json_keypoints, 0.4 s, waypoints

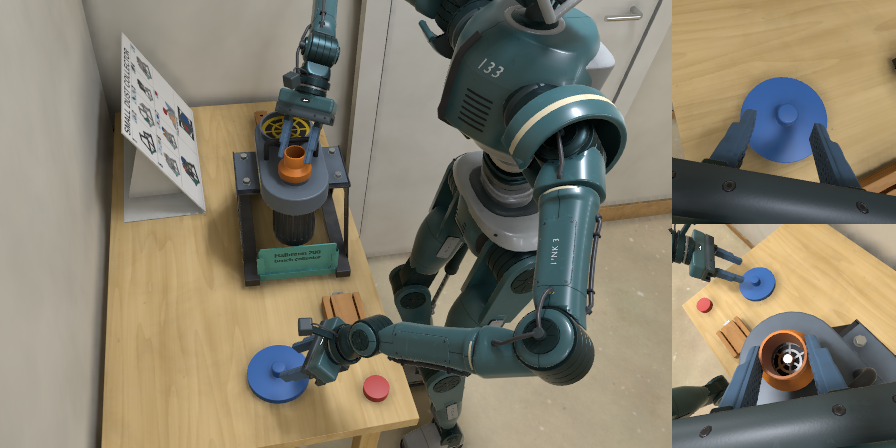R 418 -70 300, 33 56 -76, 86 -50 0, 42. L 476 259 80, 56 -34 -76, -51 -86 1, 55. Base. Camera 598 860 1084, -20 -67 -72, -97 22 6
{"right": {"points": [379.2, -137.1, 391.6, 391.4, -53.8, 300.6, 445.4, -85.3, 300.4]}, "left": {"points": [408.6, 299.4, 170.9, 456.7, 226.5, 80.5, 495.1, 291.1, 80.0]}, "base": [0.0, 0.0, 0.000]}

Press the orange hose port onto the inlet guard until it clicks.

{"right": {"points": [378.7, -137.1, 375.7, 395.1, -56.2, 284.7, 440.7, -82.8, 284.5]}, "left": {"points": [408.5, 299.2, 170.8, 456.6, 226.3, 80.3, 494.9, 290.9, 79.8]}, "base": [0.0, 0.1, 0.000]}
